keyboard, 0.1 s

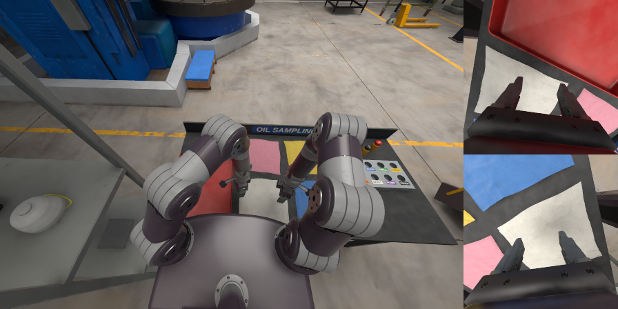R 254 761 285, 0 100 0, -33 1 -94, 70. L 39 761 314, -1 100 0, -23 0 97, 70. Base. Camera 877, 0 82 57, 100 0 0

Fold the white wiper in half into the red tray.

R> d4 f5 q3 L> d10 f5 s5 e3
